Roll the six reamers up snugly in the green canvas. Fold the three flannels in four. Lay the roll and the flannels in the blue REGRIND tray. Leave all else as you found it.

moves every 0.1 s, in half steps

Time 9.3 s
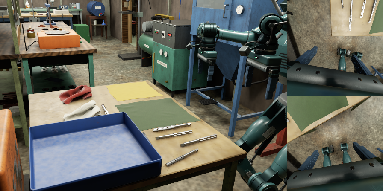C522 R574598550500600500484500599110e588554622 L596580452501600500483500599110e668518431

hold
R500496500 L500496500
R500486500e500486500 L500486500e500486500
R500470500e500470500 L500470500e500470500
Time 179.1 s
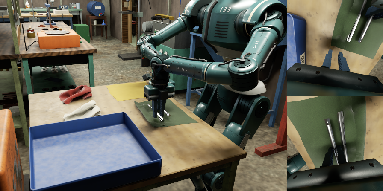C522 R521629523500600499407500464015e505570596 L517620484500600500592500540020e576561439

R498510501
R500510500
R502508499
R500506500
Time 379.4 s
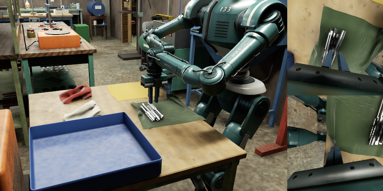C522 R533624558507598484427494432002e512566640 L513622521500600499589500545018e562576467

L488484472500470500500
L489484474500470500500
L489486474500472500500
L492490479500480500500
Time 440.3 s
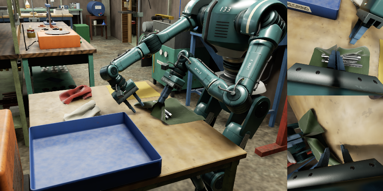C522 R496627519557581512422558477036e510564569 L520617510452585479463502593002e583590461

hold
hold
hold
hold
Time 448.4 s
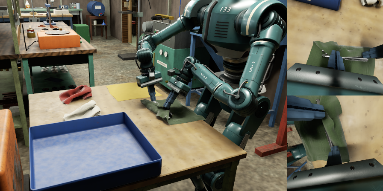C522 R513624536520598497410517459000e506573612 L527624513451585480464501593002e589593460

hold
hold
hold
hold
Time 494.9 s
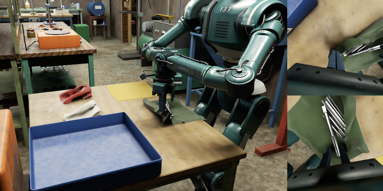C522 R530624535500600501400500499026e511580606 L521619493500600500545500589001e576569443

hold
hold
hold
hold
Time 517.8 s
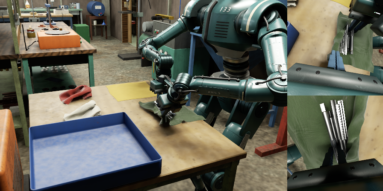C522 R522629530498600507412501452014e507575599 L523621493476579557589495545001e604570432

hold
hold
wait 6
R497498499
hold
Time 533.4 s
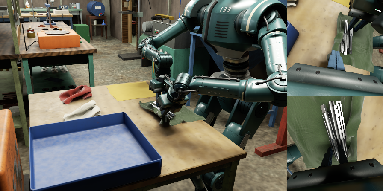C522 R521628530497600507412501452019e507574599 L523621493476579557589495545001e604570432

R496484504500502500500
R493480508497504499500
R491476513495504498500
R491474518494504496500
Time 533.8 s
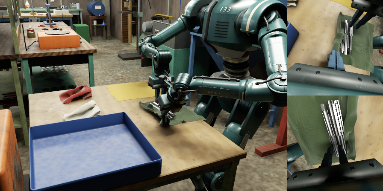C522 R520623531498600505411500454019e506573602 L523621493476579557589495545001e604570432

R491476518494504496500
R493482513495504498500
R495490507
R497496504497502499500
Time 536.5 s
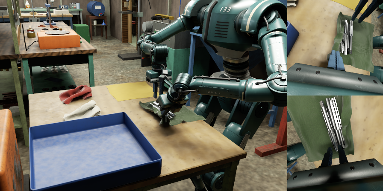C522 R518619534500600500410500457019e505571607 L523621493476579557589495545001e604570432

R496500502
R492502506
R480506514500502500500
R469510522500504500500
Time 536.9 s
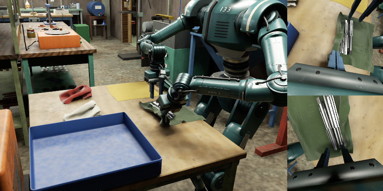C522 R515620537500600500410500457036e505571609 L523621493476579557589495545001e604570432

R462514528
R464518527500504500500
R472522521501504502500
R482524513499502503500
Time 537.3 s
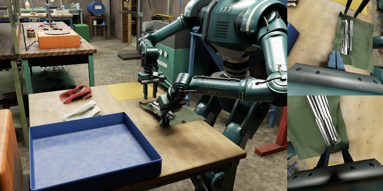C522 R509623541500600500408500460036e505570615 L523621493476579557589495545001e604570432

R490524507499502503500
R494520505
R495512503
hold
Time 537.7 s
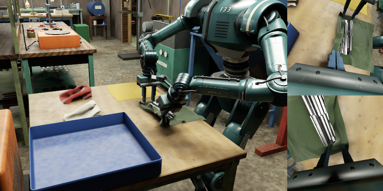C522 R507628542498600500408498461036e506571617 L523621493476579557589495545001e604570432

R500502500
hold
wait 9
R500502500498500501500
R500506500
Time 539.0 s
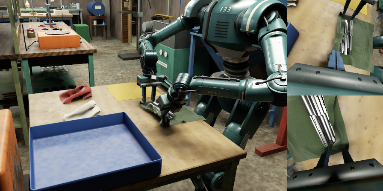C522 R507628542498600499408498460036e506571617 L523621493476579557589495545001e604570432

R499510503
R499514503
R499516503
R500514500
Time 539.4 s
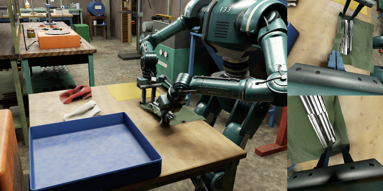C522 R507631543498600499408498461036e507572618 L523621493476579557589495545001e604570432

R500510500498500501500
R500506500
R500504500
R500502500
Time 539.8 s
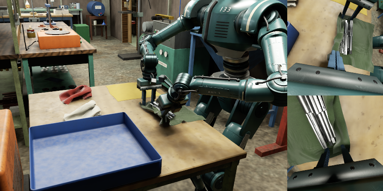C522 R507632543498600498408497461036e508573618 L523621493476579557589495545001e604570432

hold
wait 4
R500500500500500500497
hold
R500500500500500500497
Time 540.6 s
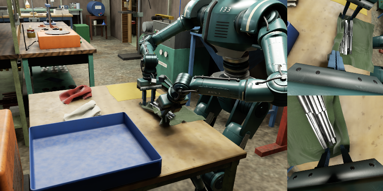C522 R507632543498600498408497461033e508573618 L523621493476579557589495545001e604570432

hold
R500500500500500500497
hold
R500500500500500500497
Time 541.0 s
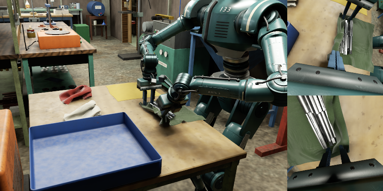C522 R507632543498600498408497461027e508573618 L523621493476579557589495545001e604570432

hold
R500500500500500500497
hold
R500500500500500500497
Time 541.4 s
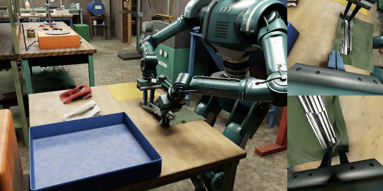C522 R507632543498600498408497461021e508573618 L523621493476579557589495545001e604570432

hold
R500500500500500500497
hold
R500500500500500500497
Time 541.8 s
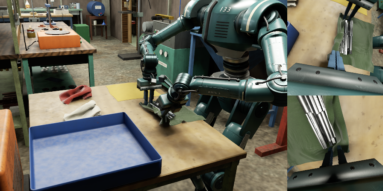C522 R507632543498600498408497461016e508573618 L523621493476579557589495545001e604570432

hold
R500500500500500500497
hold
R500500500500500500497
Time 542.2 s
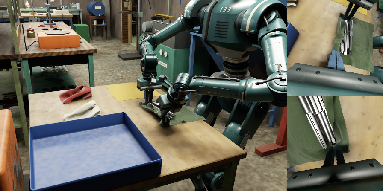C522 R507632543498600498408497461009e508573618 L523621493476579557589495545001e604570432

hold
R500500500500500500497
hold
hold
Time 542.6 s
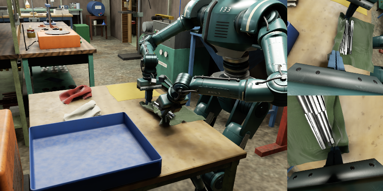C522 R507632543498600498408497461002e508573618 L523621493476579557589495545001e604570432

hold
hold
R498500501500500500507
hold
R497500499
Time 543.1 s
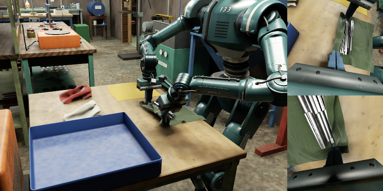C522 R507632543498600498408497461002e508573618 L523621493476579557589495545001e604570432

hold
R499500498502500499500
hold
R499500498
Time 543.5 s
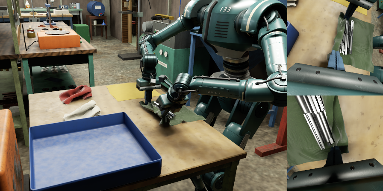C522 R506632543498600499408498461002e507573618 L523621493476579557589495545001e604570432

hold
hold
R498500501
R497500499
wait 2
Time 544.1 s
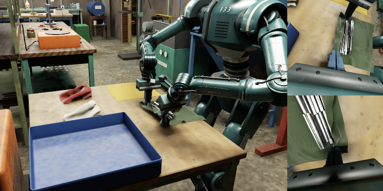C522 R506632542498600499408498461002e507573617 L523621493476579557589495545001e604570432

hold
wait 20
R500498500500500500490
R498496501 L500500500498500501500
R496490502 L501498502494500501500
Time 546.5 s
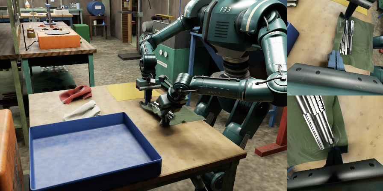C522 R506632542498600499408498461002e507572617 L523621493476579557589495545001e604570432

R495484503499502503500 L501498502492500502500
R493478504 L501498502489498501500
R494476505500500504500 L503498501486498503500
R495476507499500507500 L504496503485498505500
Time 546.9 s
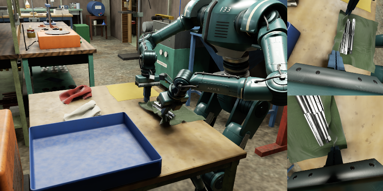C522 R504628543496600499408496461002e506571619 L523620493474583550589500546001e603569432

R496476509496500509500 L506496504483498506500
R496476509493500513500 L509498504482496509500
R498478510493500517500 L510498506480496510500
R501480511493500517500 L512498505479494513500
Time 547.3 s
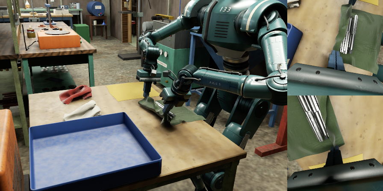C522 R504622545486599494409485462002e506569623 L525620494468587538587511547001e604569431

R504480512493500517500 L512498505479494513500
R506484513493500517500 L513500504480494514500
R508490512492500520500 L513500504480494514500
R511496513493500521500 L514502506480492514500
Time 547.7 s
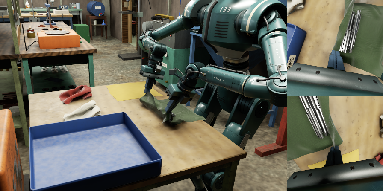C522 R505619548473596489412471463002e508568628 L528620495458588523583527548001e605571432

R516500514491500522500 L517504507481492516500
R519502515491500522500 L517504507481492516500
R520504512491500522500 L516504505481492516500
R516504510492500520500 L513504504483492515500
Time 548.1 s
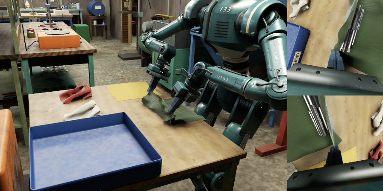C522 R508619550460590483417457465002e511570632 L531621497449585511578541548001e607575435

R513502509495500516500 L513502503486494512500
R508500507496500511500 L508500503490496507500
L504500500496498504500
R501500502
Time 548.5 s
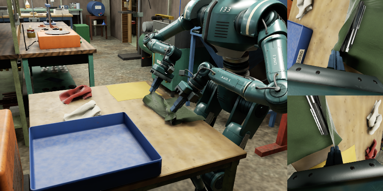C522 R510620552451585480422447467002e513572634 L533621498442581501572551547001e608578437

hold
hold
hold
hold
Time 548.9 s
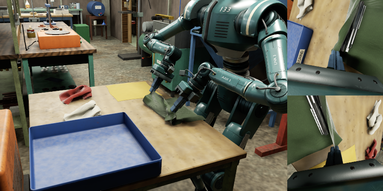C522 R511620552451585480422447467002e513572634 L533621498442581501572551547001e608578437

hold
hold
hold
hold
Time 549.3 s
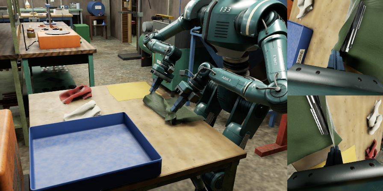C522 R511620552451585480422447467002e513572634 L533621498442581501572551547001e608578437

hold
hold
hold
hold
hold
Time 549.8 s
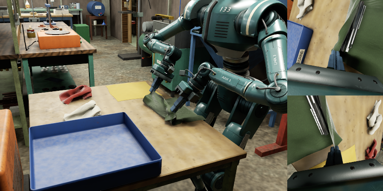C522 R511620552451585480422447467002e513572634 L533621498442581501572551547001e608578437

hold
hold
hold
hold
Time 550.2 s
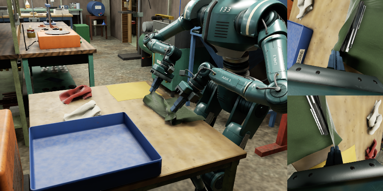C522 R511620552451585480422447467002e513572634 L533621498442581501572551547001e608578437

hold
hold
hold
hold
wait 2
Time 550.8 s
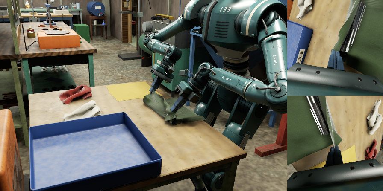C522 R511620552451585480422447467002e513572634 L533621498442581501572551547001e608578437

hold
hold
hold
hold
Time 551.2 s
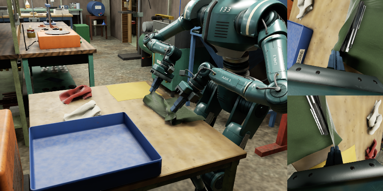C522 R511620552451585480422447467002e513572634 L533621498442581501572551547001e608578437

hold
R501502502499500503500 L502502499497498499500
R505504502497500504500 L505504502495498503500
R510508502496500506500 L506506504493498504500
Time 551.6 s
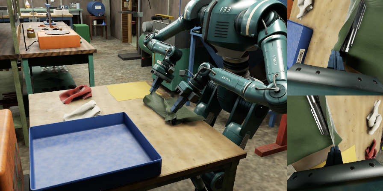C522 R511620552450584479422446467002e513572634 L533621498441581499571552546001e608579437

R513510504497500508500 L509506504491498504500
R513512504497500508500 L509508504489498505500
R513514504496500509500 L510508506489498505500
R513514504496498509500 L511508504491496504500
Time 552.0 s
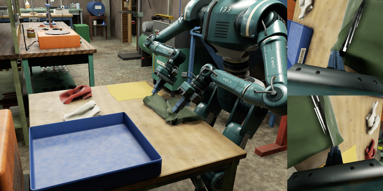C522 R513622553446581477425442468002e516575635 L535623499439579494569557544001e608582440

R513514503497498508500 L509508504494496505500
R510512502498500505500 L509506504496498504500
R509512500498500505500 L506506504497500504500
R507510501 L505504502497500504500
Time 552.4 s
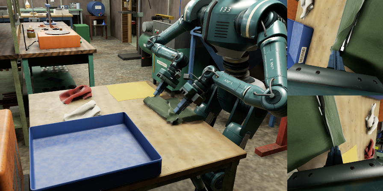C522 R516625553442578475429437469002e518577635 L537624500436576490566561543001e609584442

R505506502499500503500 L503504501
L503502501
R500502500
Re495496498
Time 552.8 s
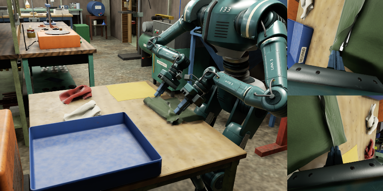C522 R517626554441577475430436469002e518578635 L537625501435575489566563542001e610585442

hold
hold
hold
hold
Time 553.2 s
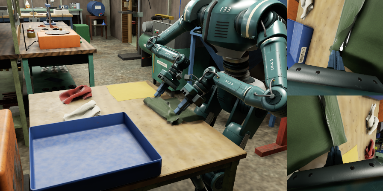C522 R517626554441577475430436469002e518577635 L537625501435575489566563542001e610585442

hold
hold
hold
hold
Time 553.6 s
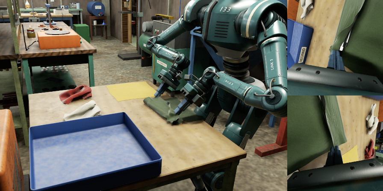C522 R517626554441577475430436469002e518577635 L537625501435575489566563542001e610585442

hold
hold
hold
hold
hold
